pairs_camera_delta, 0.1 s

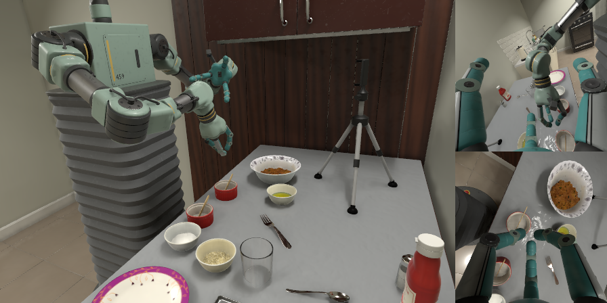R -15 -7 1057, 32 69 65, 85 9 -51, 15, tips 0 -19 146, 12 7 145, -12 7 145. L -45 -254 1038, -17 41 -89, -98 -5 17, 142, tips 0 82 147, 71 -41 147, -71 -41 147. Camera 555, -6 -94 -34

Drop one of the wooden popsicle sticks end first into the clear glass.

R: position x=+13 y=+39 z=+48 rotation rx=-0.6 ry=-4.8 rz=+0.1 grip=-15 thumb thumb_x=+0 thumb_y=+7 thumb_z=-3 index index_x=-7 index_y=-4 index_z=-4 middle middle_x=+7 middle_y=-4 middle_z=-4 | L: position x=+0 y=+0 z=+0
